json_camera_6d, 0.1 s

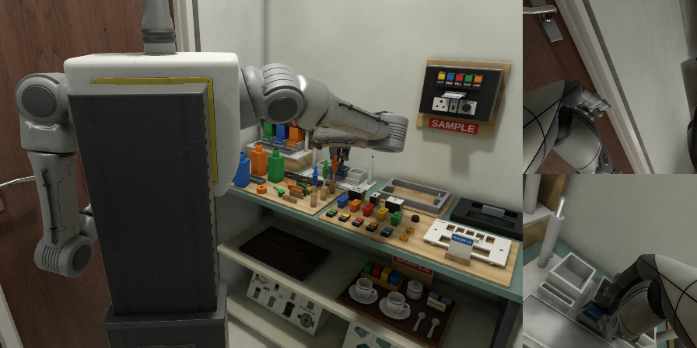R 315 -32 1477, 0 92 39, 62 -31 72, 8, tips 17 39 134, 26 64 135, 7 63 135, -11 47 60. L -528 -182 874, -32 -71 -63, 93 -35 -8, 104, tips 9 10 133, 25 -112 135, 6 -113 135, -11 -113 131. Base. Camera 612, 0 -92 -39
{"right": {"position": [0.315, -0.032, 1.477], "rotation": [-0.785, -0.245, 0.569, 0.620, -0.307, 0.723], "gripper": 0.008, "thumb": [0.017, 0.039, 0.134], "index": [0.026, 0.064, 0.135], "middle": [0.007, 0.063, 0.135], "ring": [-0.011, 0.047, 0.060]}, "left": {"position": [-0.528, -0.182, 0.874], "rotation": [0.157, 0.614, -0.773, 0.934, -0.346, -0.084], "gripper": 0.104, "thumb": [0.009, 0.010, 0.133], "index": [0.025, -0.112, 0.135], "middle": [0.006, -0.113, 0.135], "ring": [-0.011, -0.113, 0.131]}, "base": [0.000, 0.000, 0.000]}

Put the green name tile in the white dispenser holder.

{"right": {"position": [0.315, -0.032, 1.478], "rotation": [-0.785, -0.245, 0.569, 0.620, -0.307, 0.723], "gripper": 0.009, "thumb": [0.016, 0.039, 0.134], "index": [0.026, 0.063, 0.135], "middle": [0.007, 0.063, 0.135], "ring": [-0.011, 0.047, 0.060]}, "left": {"position": [-0.528, -0.182, 0.874], "rotation": [0.157, 0.614, -0.773, 0.934, -0.346, -0.085], "gripper": 0.104, "thumb": [0.009, 0.010, 0.133], "index": [0.025, -0.112, 0.135], "middle": [0.006, -0.113, 0.135], "ring": [-0.011, -0.113, 0.131]}, "base": [0.000, 0.000, 0.000]}
